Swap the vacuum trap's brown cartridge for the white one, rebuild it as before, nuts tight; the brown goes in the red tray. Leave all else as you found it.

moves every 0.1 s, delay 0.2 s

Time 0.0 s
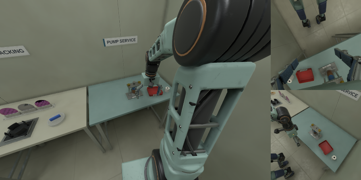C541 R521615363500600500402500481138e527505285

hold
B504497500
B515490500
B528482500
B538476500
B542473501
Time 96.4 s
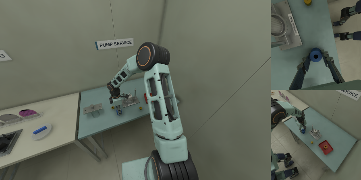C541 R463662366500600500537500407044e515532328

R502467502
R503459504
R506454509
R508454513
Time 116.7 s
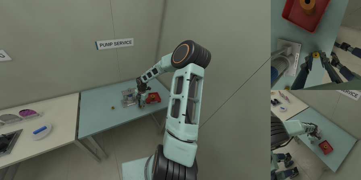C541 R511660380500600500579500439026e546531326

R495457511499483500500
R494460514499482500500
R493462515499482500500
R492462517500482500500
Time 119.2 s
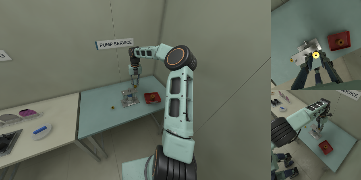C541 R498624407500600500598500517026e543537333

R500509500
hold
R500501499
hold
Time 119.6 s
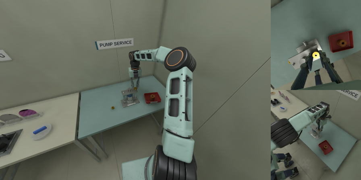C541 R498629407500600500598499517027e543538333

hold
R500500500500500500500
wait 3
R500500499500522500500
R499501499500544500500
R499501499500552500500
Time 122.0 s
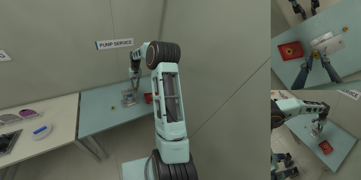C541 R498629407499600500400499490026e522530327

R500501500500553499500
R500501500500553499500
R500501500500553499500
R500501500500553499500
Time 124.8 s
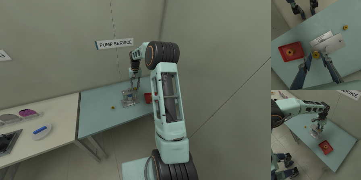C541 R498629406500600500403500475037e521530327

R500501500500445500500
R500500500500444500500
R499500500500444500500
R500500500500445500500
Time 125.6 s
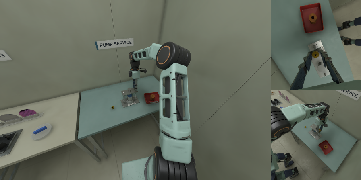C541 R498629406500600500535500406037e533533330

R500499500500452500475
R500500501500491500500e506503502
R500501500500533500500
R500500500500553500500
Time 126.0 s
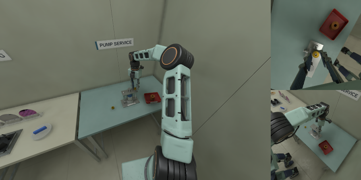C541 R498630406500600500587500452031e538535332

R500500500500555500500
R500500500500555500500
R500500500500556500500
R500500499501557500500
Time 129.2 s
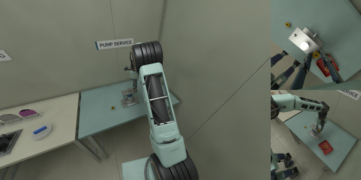C541 R498630407501600500506500600037e509530325

R500500500500445500500
R500500500500445500500
R500500500500444500500
R501500500500444500500e517501504
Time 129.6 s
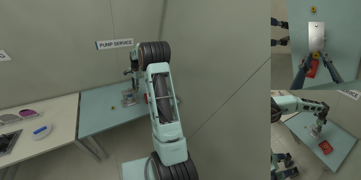C541 R498630406500600500430500571037e514529326

R500500500499444500500
R500500500499445500500
R500500500500445501500
R500500500500444501500
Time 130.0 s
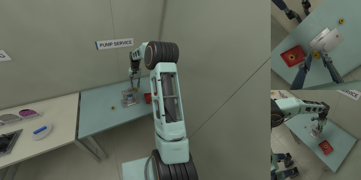C541 R498630407500600500400500496037e521530327

R500500500500444500500
R500500500500445500500
R500500499499445500500
R500501500499444500500
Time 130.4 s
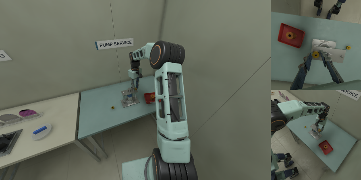C541 R498630406500600500436500423037e526530328

R500501500500445500500
R500500500500444500500
R500499500500444500500
R500500500500444501500
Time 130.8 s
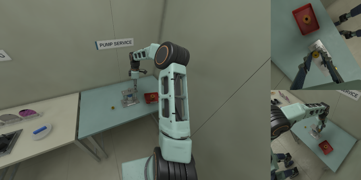C541 R498630406500600500514500401037e532532330

R500501500499444500500e516509505
R500500500499451500475
R500500500500491500500
R500500500501533500500
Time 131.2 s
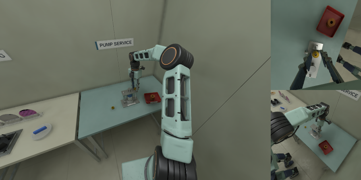C541 R498630406500600500583500444037e537535332

R500500499500553500500
R500500499500556500500
R500500499500556500500
R500500499500556500500
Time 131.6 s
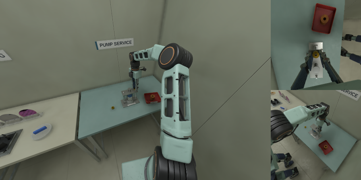C541 R498630406500600500550500413027e536534331

R500500499500556499500
R500500499500556499500
R500500499500556499500
R500500499500557499500
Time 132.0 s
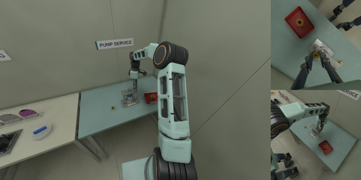C541 R498630407500600500469500405026e530532329

R500500499500556499500
R500500499500556499500
R500500499500556499500
R500500499500556499500e489499497
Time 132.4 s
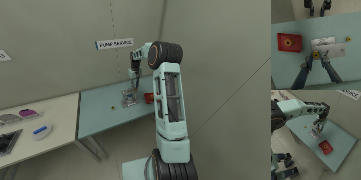C541 R498630407499600500409499460026e524530328

R499500499500555499500
R499500499500555499500
R499500499500555499500
R499499499499556499500
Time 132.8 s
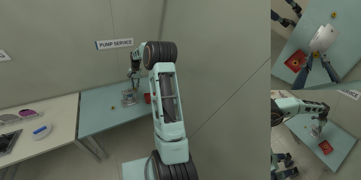C541 R498630407499600500409499541026e519529326

R499499500499556499500
R499499500499556499500
R499499500499555500500
R499499500500555500500
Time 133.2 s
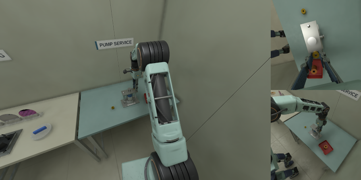C541 R499630407500600501470499595026e513529325

R499499500500556500500
R499499500499552500500
R499499500499532500500
R499499500500512500500
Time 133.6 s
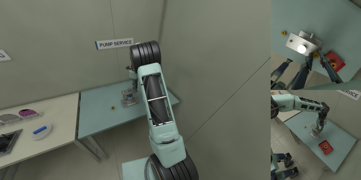C541 R499630407500600500550500587026e507530324

hold
hold
R499499500500476500511
R499499500500453500500
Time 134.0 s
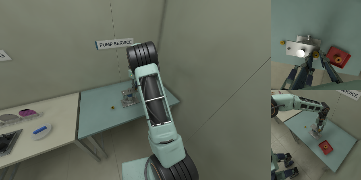C541 R498630406500600500566500575026e505530324

R500500500500444501500
R501500500500443501500
R501500500500444500500
R500500500500444500500e516499504
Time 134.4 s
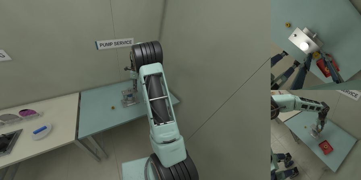C541 R498630407500600500506500600037e509530325

R500501500499444500500
R501500500499444500500
R500500499500444500500
R500500500500445501500
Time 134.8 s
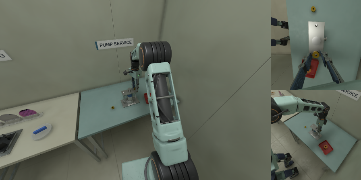C541 R498630407500600500429500571037e515529326

R500500500500445500500
R500501500500444500500
R500500500499445500500
R500500500499445500500
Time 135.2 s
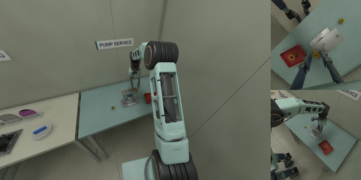C541 R498630406500600500400500495037e520529327

R500500500500444500500
R500500500500444501500
R500500500500445501500
R500501500500445500500e516505505
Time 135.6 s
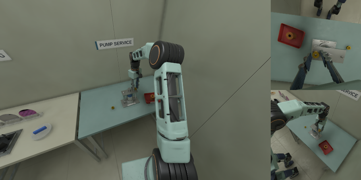C541 R498630406500600500436500423037e526530328

R500500499500444500500
R500500500499444500500
R500500500499444500500
R500501500500445500500
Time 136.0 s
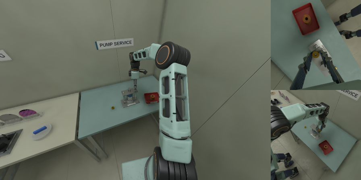C541 R498630406500600500515500401037e532532330

R500500500500444500500
R500500500500444500500
R500500500500445501500
R500500500500452501475
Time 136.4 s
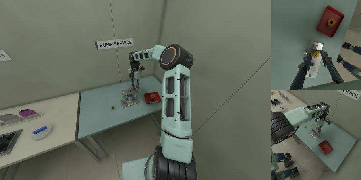C541 R498630406500600500583500445037e537535332

R500500500500491500500
R500500500500532500500
R500500500500552500500
R500500500500555500500e489495497
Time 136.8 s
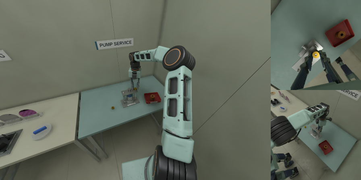C541 R498630406500600500598500478027e541537333

R500500500500555499500
R500500500500555499500
R500500500500555499500
R500500500500554499500
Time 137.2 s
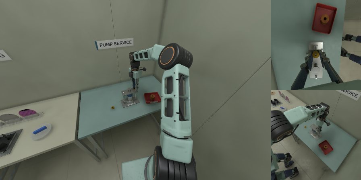C541 R498630407500600500551500414026e536534331

R500500499500555499500
R500500499500555499500
R500499499500555500500
R500499499500555500500
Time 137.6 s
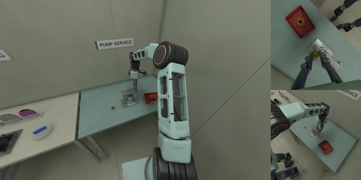C541 R498630407500600500471500404026e530532329

R500499499500555499500
R500499499500555499500
R500499499500555499500e490498498
R500499499500555499500
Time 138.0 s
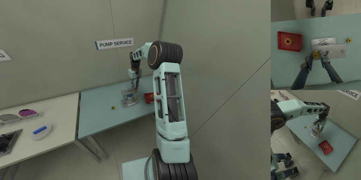C541 R498630407500600500410500456026e524530328

R500499499500556499500
R499499499500551499500
R499499499500532499500
hold
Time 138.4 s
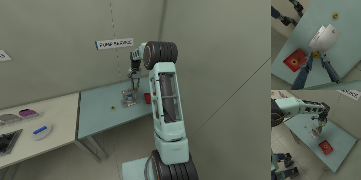C541 R499630407499600500407499536026e520529327

R499499499499502500500
hold
hold
R499499499500507499500
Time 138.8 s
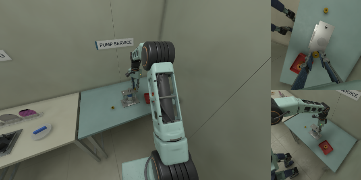C541 R499630407500600500416499554026e518529326

R499499499500515499500
R499499499499518500500
R499499499499518500500
R500500500500498500500
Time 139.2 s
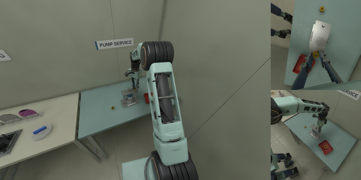C541 R499630407500600501424500565026e517529326

hold
hold
hold
hold
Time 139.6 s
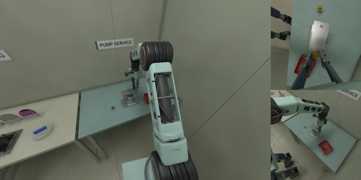C541 R499630407500600501425500566026e516529326

R500500500500509500500
R500500500500517500500
R500500500500515500500
hold
hold
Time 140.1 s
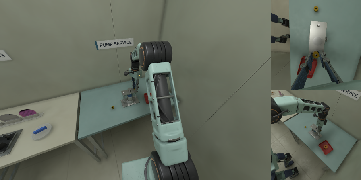C541 R499630407500600500434500575026e516529326

R500499500500503500518
hold
R500498500
R500496500
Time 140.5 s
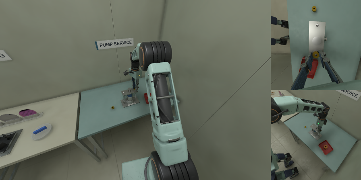C541 R498630407500600500436500577030e515529326

R500488500
R500480500500500500500
R498475498500496500500
R493475496499490500500
